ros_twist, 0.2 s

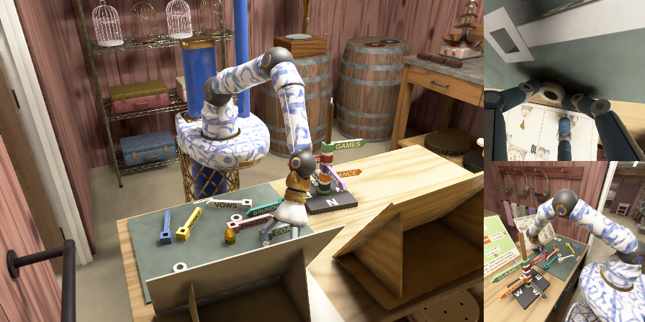R 664 -43 19, 32 -39 -86, 70 71 -7, 43, tips 0 -44 146, 1 3 143, -35 21 147. Base. Camera 1336 -411 731, -82 32 -48, 38 92 -4

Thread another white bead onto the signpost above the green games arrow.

twist: {linear: {x: 0.000, y: 0.000, z: 0.000}, angular: {x: 0.00, y: 0.00, z: 0.00}}
gripper: {position: 0.028}
thumb: {thumb_x: 0.000, thumb_y: 0.008, thumb_z: -0.003}
index: {index_x: 0.009, index_y: -0.002, index_z: 0.002}
middle: {middle_x: 0.000, middle_y: 0.000, middle_z: 0.000}
cmd_vel: {linear: {x: 0.000, y: 0.000}, angular: {z: 0.00}}
